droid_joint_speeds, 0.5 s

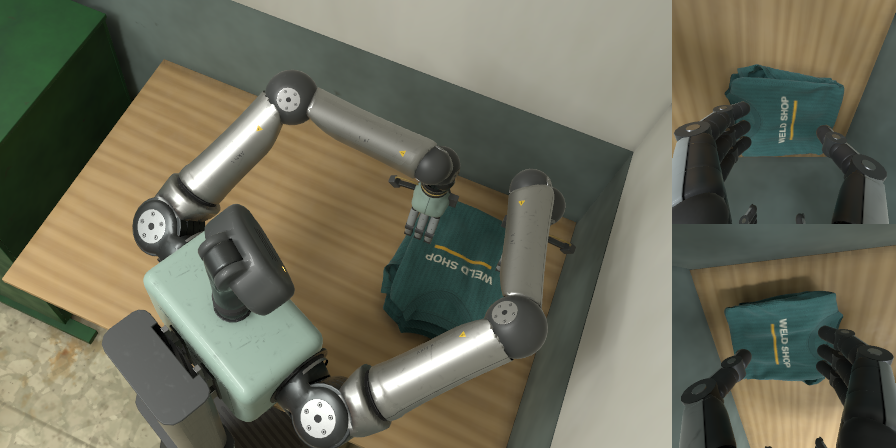R joints 125 24 -126 76 -75 31 -66, 645 -227 302, 9 -1 -100, -91 -41 -8, 77, tips 0 -48 145, 23 47 147, 0 47 147, -23 46 147. L joints 127 0 -115 83 -69 34 16, 556 -34 300, 9 0 -100, 91 41 8, 77, tips 0 48 145, 23 -46 147, 0 -47 147, -23 -47 147. Torso joints 735. Base. Camera -154 -400 1671, 35 31 -88, 74 -67 6

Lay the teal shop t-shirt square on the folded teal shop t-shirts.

[0.02, 0.02, 0.01, 0.04, -0.02, 0.00, 0.00, 0.21, 0.000, -0.016, 0.000, 0.000, 0.016, 0.000, 0.000, 0.015, 0.000, 0.000, 0.015, 0.000, 0.01, 0.00, 0.03, 0.02, -0.02, 0.01, 0.01, 0.21, 0.000, 0.017, 0.000, 0.000, -0.016, 0.000, 0.000, -0.015, 0.000, 0.000, -0.016, 0.000, 0.000, 0.000, 0.000, 0.000]
